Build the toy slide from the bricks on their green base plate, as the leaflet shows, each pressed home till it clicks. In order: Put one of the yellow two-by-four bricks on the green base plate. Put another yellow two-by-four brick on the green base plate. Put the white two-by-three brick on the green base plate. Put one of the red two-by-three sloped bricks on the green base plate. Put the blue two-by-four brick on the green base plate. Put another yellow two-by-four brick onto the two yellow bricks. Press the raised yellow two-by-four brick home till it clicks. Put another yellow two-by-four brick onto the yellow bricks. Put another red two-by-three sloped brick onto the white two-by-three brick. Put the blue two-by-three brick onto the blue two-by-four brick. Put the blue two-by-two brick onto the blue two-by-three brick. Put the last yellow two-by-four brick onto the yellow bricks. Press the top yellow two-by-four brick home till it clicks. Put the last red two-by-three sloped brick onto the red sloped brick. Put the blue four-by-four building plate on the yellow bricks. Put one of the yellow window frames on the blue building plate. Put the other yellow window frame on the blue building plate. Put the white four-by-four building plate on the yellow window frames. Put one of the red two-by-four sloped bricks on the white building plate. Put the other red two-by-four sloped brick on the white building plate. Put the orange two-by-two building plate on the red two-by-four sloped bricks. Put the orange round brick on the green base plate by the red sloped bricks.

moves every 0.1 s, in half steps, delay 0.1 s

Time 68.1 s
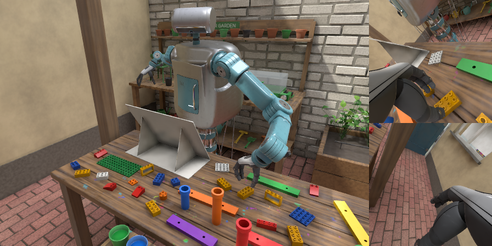C523 R427610693500600500406500467096t515488623i521606624m504606625e512587686 L558647443501600500558500418044t515482625i524424625m506424625e595591484

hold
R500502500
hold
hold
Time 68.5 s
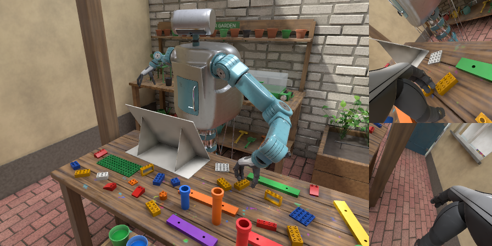C523 R427611694500600500406500467096t515488623i521606624m504606625e513588687 L558647443501600500558500418044t515482625i524424625m506424625e595593484

L499484518e521488513
L500470539499498503500e543474523
L498476560e553470536
L497494569e547474538
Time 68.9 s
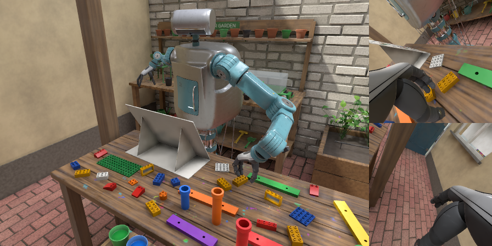C523 R427611693500600500406500467096t515488623i521606624m504606625e512588686 L557643448500600499558500419044t515482625i524424625m506424625e599590486

L496514552e529490531
L499526527e510504518
L500524509e501506508
L500514504
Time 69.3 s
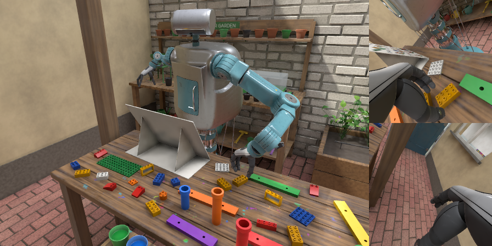C523 R427611693500600500406500467096t515488623i521606624m504606625e512588686 L557646457500600499558500419044t515482625i524424625m506424625e606588493

hold
hold
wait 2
Re493516494 L502502499502498499500
hold
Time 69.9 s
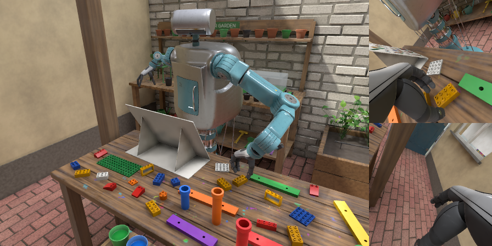C523 R427611693500600500406500467096t515488623i521606624m504606625e512588686 L557647457499600500558500419044t515482625i524424625m506424625e606588493

L500500500
hold
hold
hold
L499498512
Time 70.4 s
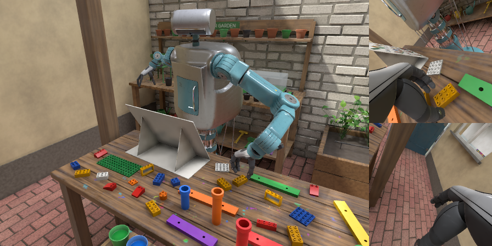C523 R427611693500600500406500467096t515488623i521606624m504606625e511590686 L557647457500600500559500419044t515482625i524424625m506424625e606588493

L496496521499502498500
R500500500 L497498523
L498504516
L498506510
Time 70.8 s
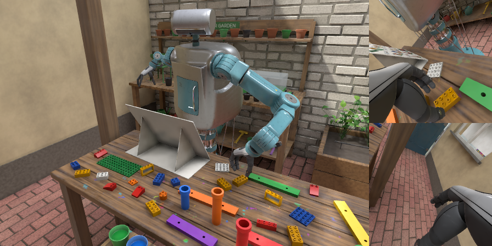C523 R427611694500600500406500467096t515488623i521606624m504606625e511590686 L556647460501600500558499419044t515482625i524424625m506424625e607588495

L499504507
hold
hold
hold
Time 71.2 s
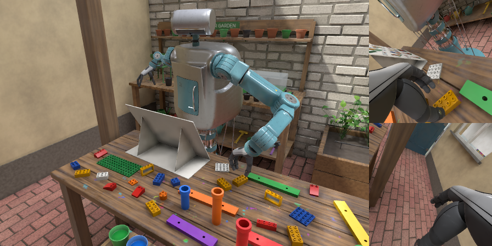C523 R427611693500600500406500467096t515488623i521606624m504606625e511590686 L556647462501600500558500419044t515482625i524424625m506424625e607589496

L500518500501500502500
L500536500
L500544500
L500542500
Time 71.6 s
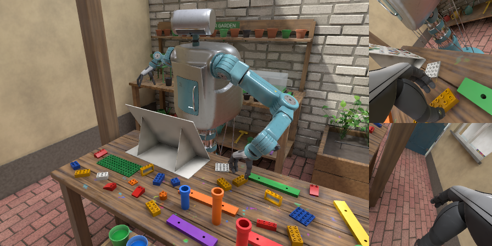C523 R427611693500600500406500467096t515488623i521606624m504606625e511590686 L556652462500600500558500419044t515482625i524424625m506424625e606590496

L500534500
L500524500
L500512500
hold
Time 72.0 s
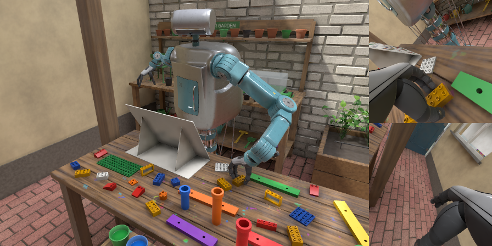C523 R427611693500600500406500467096t515488623i521606624m504606625e511590686 L556659462500600500558500419044t515482625i524424625m506424625e605592496

hold
Lt500497500i500502500m500503500
Lt500494500i500504500m500505500
Li500504500m500505500
Lt500495500i500504500m500505500
Lt500495500i500504500m500505500
